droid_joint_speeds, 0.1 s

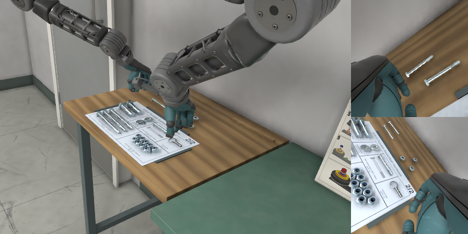R joints 50 73 -123 135 -17 -46 80, 204 -209 93, -8 -5 -100, 85 52 -9, 6, tips 17 32 107, 18 62 108, 6 43 74, -10 40 66. L joints 0 49 -56 114 -10 -58 75, 349 199 34, -1 0 -100, -100 -3 1, 8, tips 17 -30 106, 18 -61 108, 6 -43 74, -10 -40 66. Torso joints 501. Base. Camera -296 -847 568, 55 70 -46, 80 -59 5

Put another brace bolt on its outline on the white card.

[0.10, 0.35, -0.08, 0.07, 0.16, 0.36, -0.37, 0.94, 0.000, 0.000, 0.000, 0.000, 0.000, 0.000, 0.000, 0.000, 0.000, 0.000, 0.000, 0.000, 0.01, -0.01, 0.00, -0.01, 0.00, -0.01, 0.00, 0.93, 0.010, 0.026, 0.012, -0.002, -0.034, 0.002, 0.000, -0.007, 0.025, -0.010, 0.007, 0.025, 0.000, 0.000, 0.000, 0.00]
